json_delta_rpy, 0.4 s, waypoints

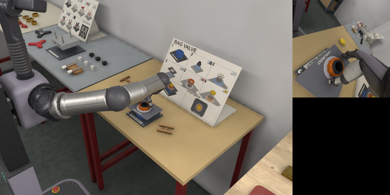R 486 -223 916, 1 -1 -100, -5 100 -1, 65, tips 12 -1 104, 21 77 105, 5 77 105, -9 35 50. Base. Camera -225 -1060 1766, 53 61 -59, 75 -66 -1

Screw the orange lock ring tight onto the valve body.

{"arm": {"position": {"x": 0.4, "y": 1.2, "z": -0.1}, "rotation": {"roll": 0.5, "pitch": 0.1, "yaw": 57.0}, "thumb": {"thumb_x": 1.0, "thumb_y": 1.0, "thumb_z": 0.0}, "index": {"index_x": 0.0, "index_y": 1.3, "index_z": -0.1}, "middle": {"middle_x": 0.0, "middle_y": 0.8, "middle_z": 0.0}, "ring": {"ring_x": 0.2, "ring_y": -1.2, "ring_z": 5.2}}, "base": {"forward": -0.2, "left": -0.7, "turn_left": 0.0}}
